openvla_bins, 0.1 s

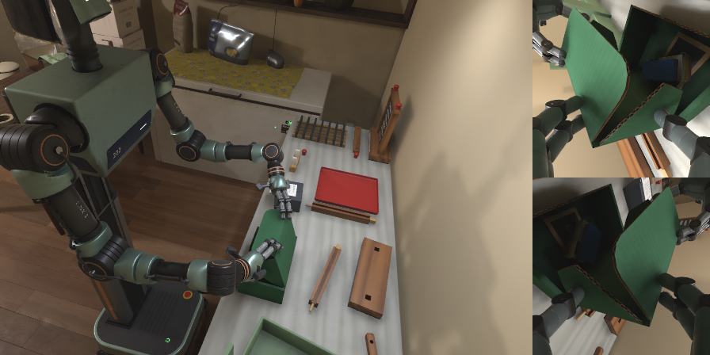R 11 249 961, 51 4 86, 42 -88 -21, 83, tips 0 -51 146, 12 49 147, -12 49 147. L 57 139 1094, 13 96 -25, -18 27 95, 77, tips 0 46 146, 12 -50 146, -12 -45 147. Base. Camera 1831, 8 -76 -65

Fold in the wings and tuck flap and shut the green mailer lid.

124 130 130 134 117 115 162 128 128 128 128 129 128 128 128 128 124 129 131 121 141 140 152 128 128 128 128 128 128 128 128 128 128 128 128
